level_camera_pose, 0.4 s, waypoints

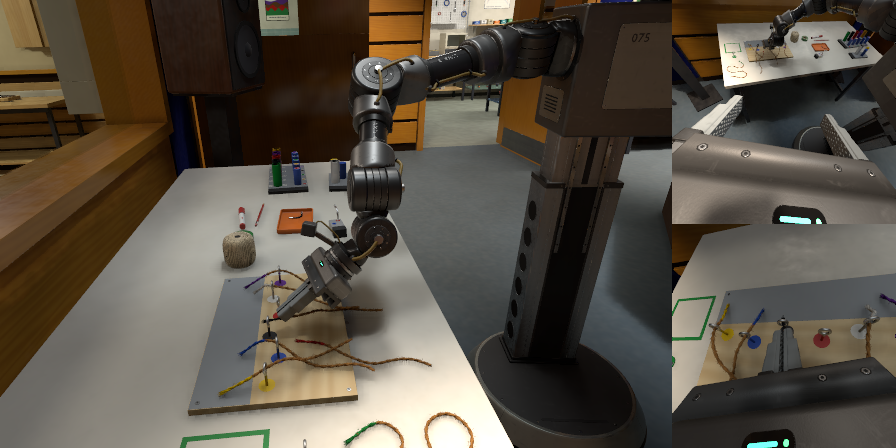R -100 446 607, -76 61 -22, -28 0 96, 2. L 711 35 509, -81 53 26, 34 7 94, 110. Camera 492, -1 42 91, 100 2 0
R475611402424561478472500596002 L678509377419553526534507594110

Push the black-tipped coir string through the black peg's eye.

R471611401424561477472500596032
